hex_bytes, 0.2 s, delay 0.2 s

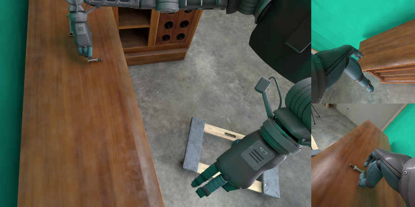R -204 633 600, 0 100 -2, 26 -1 -97, 13, tips 17 27 106, 17 67 108, 6 43 74, -10 40 66. L 186 413 90, 0 100 0, 78 0 62, 96, tips 15 12 123, 23 -106 124, 6 -106 125, -10 -40 66. Base. Camera 1629, 11 85 51, 99 -13 0

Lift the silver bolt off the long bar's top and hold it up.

7F281B8A4800800800DCE800800800800800800800800800800800800800800800800800800000800800800800800800800800800800800800800800800
